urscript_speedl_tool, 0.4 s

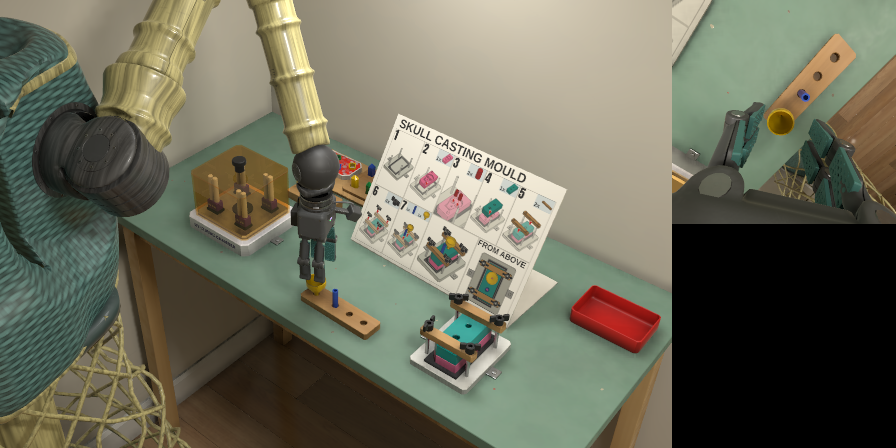R -36 1126 1355, 0 100 0, -30 0 -95, 58. Base. Camera 1230, 0 60 80, 100 0 0

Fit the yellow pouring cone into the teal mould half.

speedl(in_tool([-0.014, -0.005, 0.017, -0.01, 0.01, 0.02]), a=5)
rq_move(123)
set_base([0.000, 0.000, 0.000])
